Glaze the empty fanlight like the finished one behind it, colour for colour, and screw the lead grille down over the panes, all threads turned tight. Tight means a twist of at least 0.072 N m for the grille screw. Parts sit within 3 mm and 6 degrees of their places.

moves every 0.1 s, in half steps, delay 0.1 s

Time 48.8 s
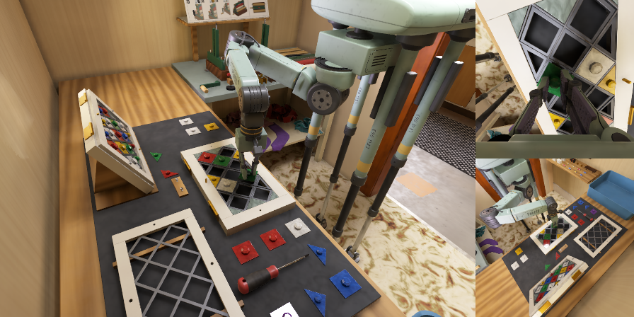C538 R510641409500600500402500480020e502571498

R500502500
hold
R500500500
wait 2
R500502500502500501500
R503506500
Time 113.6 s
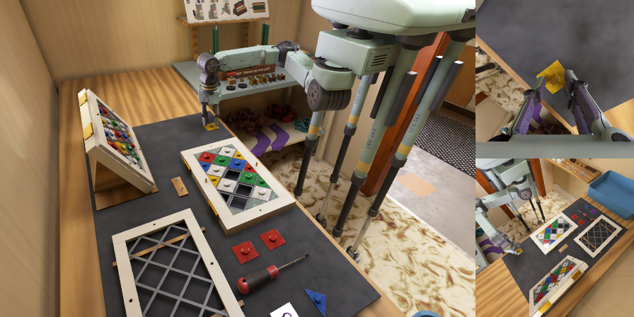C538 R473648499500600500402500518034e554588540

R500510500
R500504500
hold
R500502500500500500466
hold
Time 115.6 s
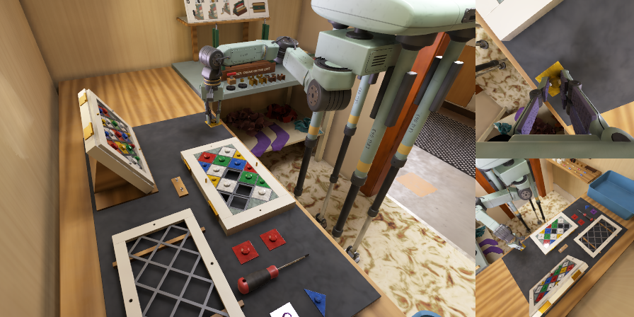C538 R478637485500600500400500504020e551583539

R530494406498482499500
R533498403498480499500
R533500403498480499500
R530500406498482499500
R529500405500482500500
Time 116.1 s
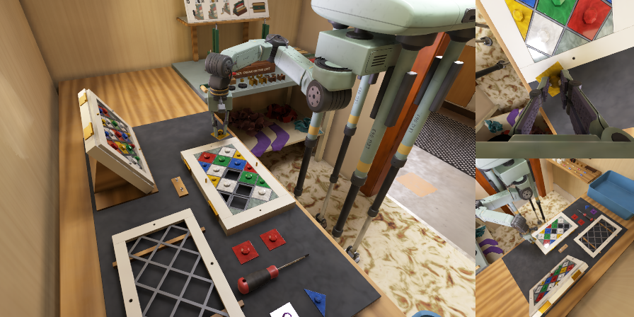C538 R486636460500600500401500486020e539580534

R529500405500482500500
R530500406498482499500
R531498404497482500500
R530498403497482500500
R531500404500480500500
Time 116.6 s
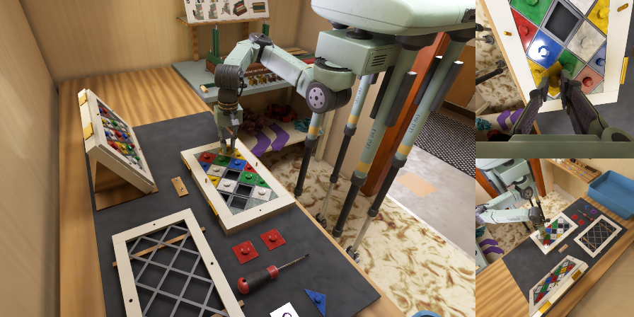C538 R494636434500600500405500470020e521577523

R531500404500480500500
R530500403498482499500e432496420
R529502405498482499500e436504415
R529506408498482499500e443500411
R526508418499482502500e454498416
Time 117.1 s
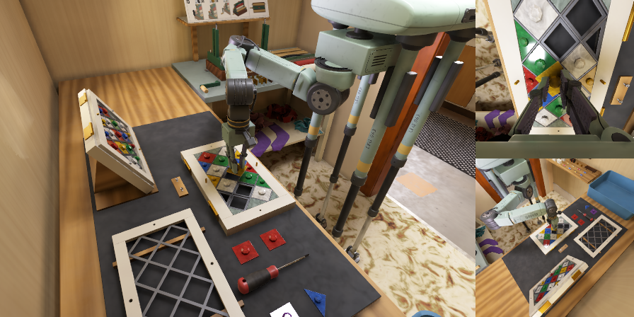C538 R502636408500600500412500453020e502575501

R522510435499482502500e467500430
R514514456497486500500
R507518476498490499500
R503516490
R500508497
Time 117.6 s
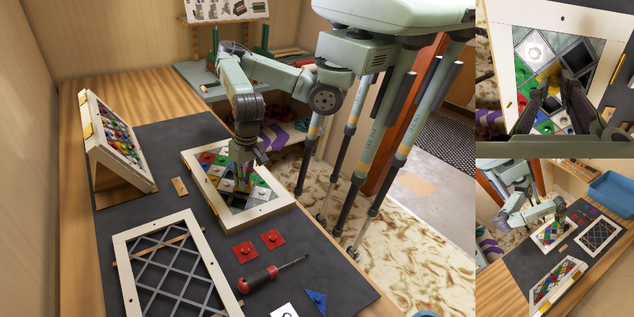C538 R506640395500600500418500442020e494576485

hold
hold
hold
R502506501
R504512501502498501500
R504512501
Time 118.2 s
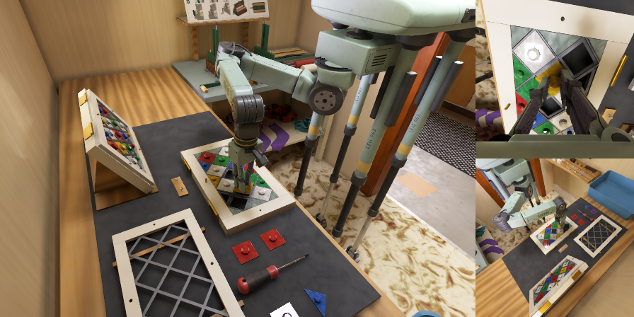C538 R506641395500600500418500443020e493576485

R502510501
R500508500
hold
R500502500
hold
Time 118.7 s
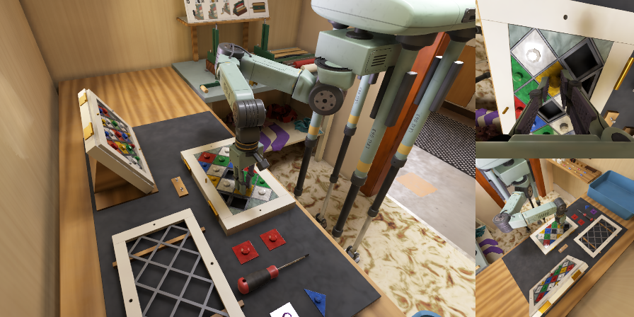C538 R507643395500600500419500442020e493577484

hold
R500502500500500500510
R500502500500500500509
hold
hold
hold
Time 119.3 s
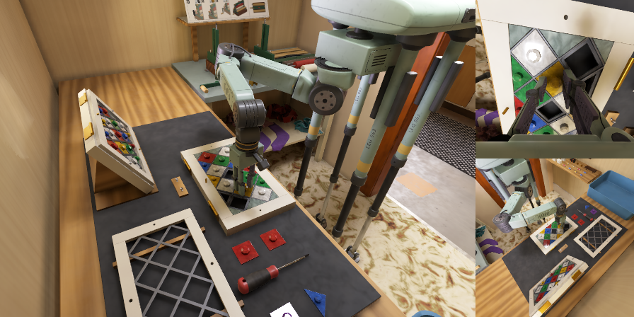C538 R507644395500600500419500442029e493577484

hold
R500494500
R500482500
R505474489498500499505
R513472468
R525478444500500500500
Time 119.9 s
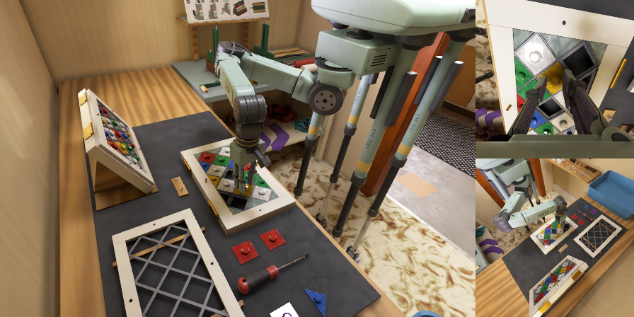C538 R508640394500600499419500442031e493576484

R535486424
R539492415
R540498413
R540502413
R540508413
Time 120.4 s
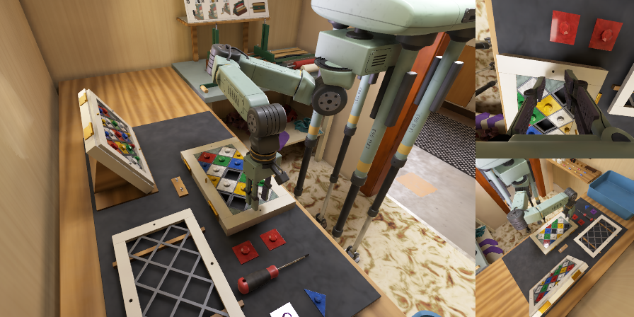C538 R517637373500600500419500442034e489572461

R536514422
R530524433
R521530453
R510530475
R503522492
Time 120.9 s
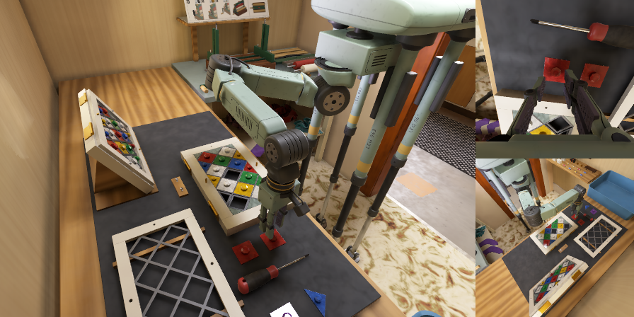C538 R525642355500600500419500442034e489574439

R501514498
R500506500
hold
hold
hold
R502512497
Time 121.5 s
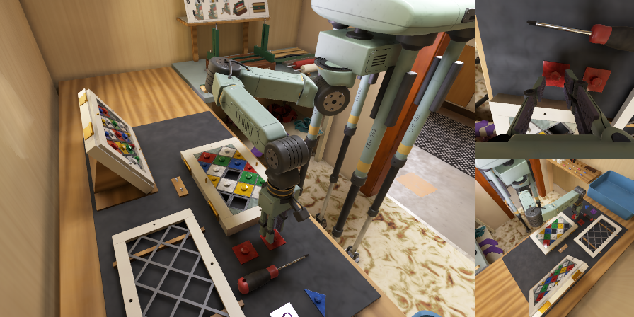C538 R525645355500600500419500442034e489575438

R503522495
R502524497
R500516500
R500510500
hold
